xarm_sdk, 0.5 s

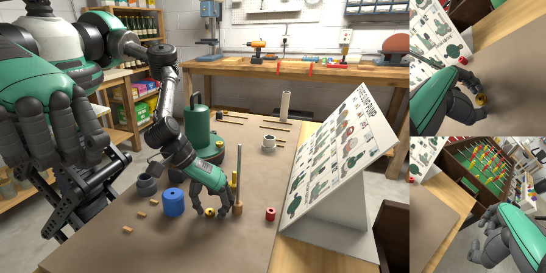R 535 -360 1124, 0 1 -100, 100 7 0, 14, tips 18 26 107, 17 68 108, 7 43 74, -10 41 66, -22 39 60. L 580 -94 850, 0 1 -100, -97 -25 0, 33, tips 15 -23 124, 24 -71 125, 6 -71 125, -10 -41 66, -21 -39 59. Base. Camera 753 -484 1254, -38 82 -43, 91 41 -3
right.set_servo_cartesian([535.4, -359.8, 1124.3, -179.9, -0.4, 94.1])
right.set_gripper_position(124)
right.move_thumb(17.6, 26.4, 106.6)
right.move_index(17.5, 67.7, 107.9)
right.move_middle(6.5, 43.3, 74.5)
right.move_ring(-10.0, 40.6, 66.0)
right.move_little(-21.7, 38.7, 59.7)
left.set_servo_cartesian([579.8, -93.8, 850.0, -179.7, 0.3, -75.8])
left.set_gripper_position(292)
left.move_thumb(15.2, -23.0, 124.4)
left.move_index(23.5, -71.0, 125.4)
left.move_middle(6.4, -71.0, 125.3)
left.move_ring(-10.2, -40.5, 65.6)
left.move_little(-21.4, -39.2, 59.4)
base.move(0.0, 0.0, 0.0)

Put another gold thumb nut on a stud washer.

right.set_servo_cartesian([535.5, -359.7, 1124.1, -179.9, -0.4, 94.1])
right.set_gripper_position(127)
right.move_thumb(17.6, 26.5, 106.6)
right.move_index(17.6, 67.5, 107.9)
right.move_middle(6.5, 43.3, 73.7)
right.move_ring(-10.0, 40.4, 65.5)
right.move_little(-21.5, 38.6, 59.7)
left.set_servo_cartesian([579.8, -93.7, 849.9, -179.7, 0.3, -75.8])
left.set_gripper_position(146)
left.move_thumb(15.3, -31.1, 124.4)
left.move_index(23.5, -61.4, 125.4)
left.move_middle(6.4, -61.4, 125.4)
left.move_ring(-10.2, -40.6, 65.3)
left.move_little(-20.8, -39.3, 58.8)
base.move(-0.1, 0.1, 0.0)
